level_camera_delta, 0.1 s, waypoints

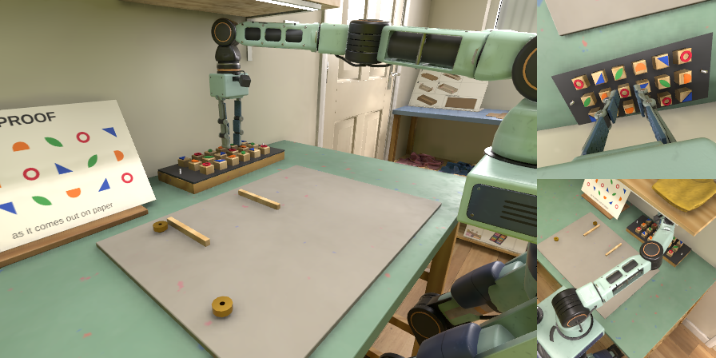R -108 213 886, -1 100 0, -62 0 -79, 35. Base. Camera 301, 0 36 93, 100 0 0

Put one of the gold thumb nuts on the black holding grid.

R500503465500500500506 B500499500
